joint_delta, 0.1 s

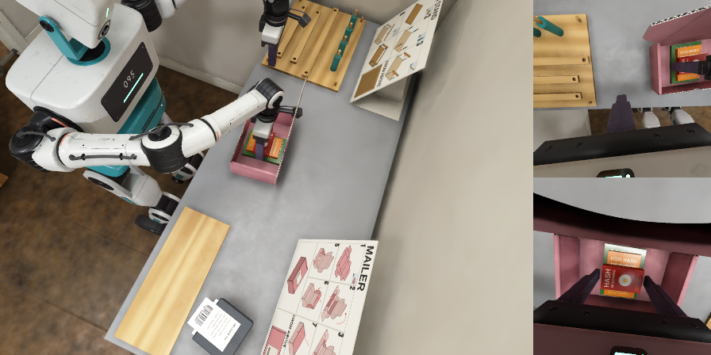R joints 102 -12 -109 56 -69 80 -120, 493 97 46, 0 0 -100, 6 -100 0, 102. L joints 96 62 -74 104 -82 109 -133, 430 329 162, 0 0 -100, 7 -100 0, 0. Torso joints 352. Base. Camera 629 -389 959, -9 37 -92, 94 34 5

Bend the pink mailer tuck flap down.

R513503508503506511501500 L500500500501500500501501
